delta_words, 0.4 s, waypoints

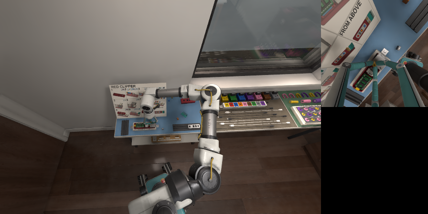R -79 956 405, 1 100 0, 16 0 -99, 7, tips 0 -11 199, 8 6 199, -7 7 199. Base. Head -22 60. Camera 1011, 0 87 49, 100 0 0

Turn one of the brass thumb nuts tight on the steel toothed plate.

R right 0 tipaway 0 close 7t500505498i492497498m505493498 B500500500 E502500
